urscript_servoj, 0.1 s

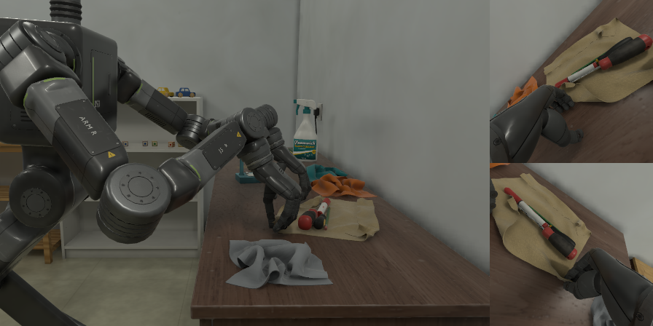R joints 44 27 -50 107 24 -97 64, 483 -124 822, -13 6 -99, 97 -22 -14, 0, tips 15 36 125, 20 51 126, 4 48 126, -13 47 122, -27 49 109. L joints 53 25 -54 93 36 -81 39, 536 97 820, -14 1 -99, -97 19 14, 50, tips 15 -14 125, 21 -79 125, 4 -80 125, -12 -80 121, -28 -82 109. Torso joints 276. Base. Camera 371 -942 1108, 5 98 -18, 100 -4 1
servoj([0.7623, 0.4751, -0.8645, 1.8669, 0.4113, -1.6881, 1.1105]) # right
rq_move(255) # right
set_thumb([0.015, 0.036, 0.125]) # right
set_index([0.020, 0.051, 0.126]) # right
set_middle([0.004, 0.048, 0.126]) # right
set_ring([-0.013, 0.047, 0.122]) # right
set_little([-0.027, 0.049, 0.109]) # right
servoj([0.9172, 0.4450, -0.9487, 1.6182, 0.6244, -1.4114, 0.6893]) # left
rq_move(122) # left
set_thumb([0.015, -0.014, 0.125]) # left
set_index([0.021, -0.079, 0.125]) # left
set_middle([0.004, -0.080, 0.125]) # left
set_ring([-0.012, -0.080, 0.121]) # left
set_little([-0.028, -0.082, 0.109]) # left
set_torso([0.276])
set_base([0.000, 0.000, 0.0000])

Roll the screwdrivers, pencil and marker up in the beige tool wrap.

servoj([0.7550, 0.4994, -0.8620, 1.8871, 0.4360, -1.6631, 1.0691]) # right
rq_move(254) # right
set_thumb([0.017, 0.060, 0.115]) # right
set_index([0.019, 0.037, 0.120]) # right
set_middle([0.005, 0.042, 0.122]) # right
set_little([-0.028, 0.049, 0.109]) # right
servoj([0.8938, 0.4532, -0.9480, 1.6754, 0.5917, -1.4521, 0.7588]) # left
rq_move(123) # left
set_little([-0.028, -0.081, 0.110]) # left
